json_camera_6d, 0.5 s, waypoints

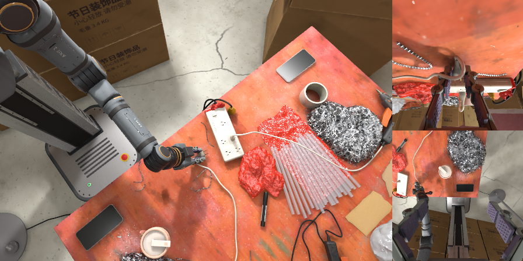R -179 268 389, 1 27 96, -77 61 -16, 106. L 10 90 998, 54 3 84, -35 -90 26, 22. Camera 1012, -1 -27 -96
{"right": {"position": [-0.179, 0.268, 0.389], "rotation": [0.635, 0.743, -0.213, -0.773, 0.613, -0.165], "gripper": 0.106}, "left": {"position": [0.010, 0.090, 0.998], "rotation": [-0.761, 0.438, 0.478, -0.352, -0.898, 0.262], "gripper": 0.022}}

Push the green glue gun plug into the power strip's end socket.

{"right": {"position": [-0.179, 0.268, 0.389], "rotation": [0.635, 0.742, -0.214, -0.772, 0.614, -0.164], "gripper": 0.106}, "left": {"position": [0.007, 0.089, 1.004], "rotation": [-0.508, 0.359, 0.783, -0.246, -0.932, 0.267], "gripper": 0.018}}
